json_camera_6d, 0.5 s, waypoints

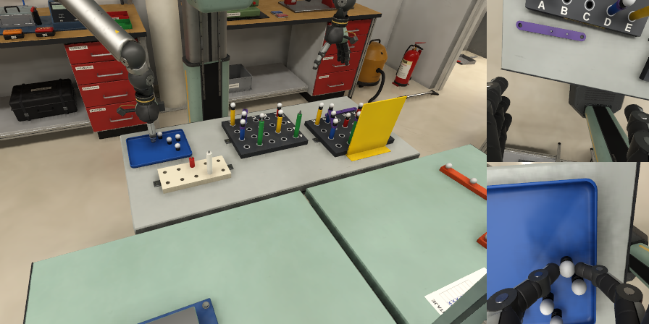R -331 -97 1101, -7 72 70, -36 -67 65, 15, tips 0 -18 144, 23 102 130, 0 15 145, -23 101 130. L 356 -408 1245, -4 76 65, -87 30 -40, 126, tips 0 76 145, 23 -74 147, 0 -74 147, -23 -74 147. Base. Camera 1540, 4 -76 -65
{"right": {"position": [-0.331, -0.097, 1.101], "rotation": [-0.930, 0.208, -0.302, -0.361, -0.667, 0.652], "gripper": 0.015, "thumb": [0.000, -0.018, 0.144], "index": [0.023, 0.102, 0.130], "middle": [0.000, 0.015, 0.145], "ring": [-0.023, 0.101, 0.130]}, "left": {"position": [0.356, -0.408, 1.245], "rotation": [0.496, 0.583, -0.643, -0.867, 0.296, -0.401], "gripper": 0.126, "thumb": [0.000, 0.076, 0.145], "index": [0.023, -0.074, 0.147], "middle": [0.000, -0.074, 0.147], "ring": [-0.023, -0.074, 0.147]}, "base": [0.000, 0.000, 0.000]}

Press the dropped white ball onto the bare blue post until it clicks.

{"right": {"position": [-0.328, -0.106, 1.094], "rotation": [-0.931, 0.213, -0.298, -0.362, -0.662, 0.657], "gripper": 0.000, "thumb": [0.000, 0.018, 0.123], "index": [0.023, 0.094, 0.136], "middle": [0.000, -0.032, 0.111], "ring": [-0.023, 0.095, 0.135]}, "left": {"position": [0.356, -0.408, 1.245], "rotation": [0.497, 0.582, -0.644, -0.867, 0.297, -0.400], "gripper": 0.126, "thumb": [0.000, 0.076, 0.145], "index": [0.023, -0.074, 0.147], "middle": [0.000, -0.074, 0.147], "ring": [-0.023, -0.074, 0.147]}, "base": [0.000, 0.000, 0.000]}
